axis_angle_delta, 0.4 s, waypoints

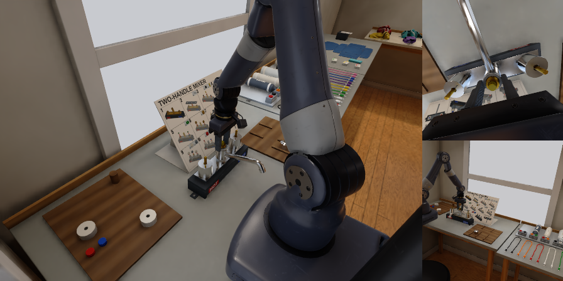R 396 -177 133, 0 0 -100, 0 100 0, 40. Base. Camera 56 388 655, 45 -65 -61, -81 -59 3

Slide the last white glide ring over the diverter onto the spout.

position: 0.0 0.0 0.0; gripper: 5.3
base: 0.0 0.0 0.0
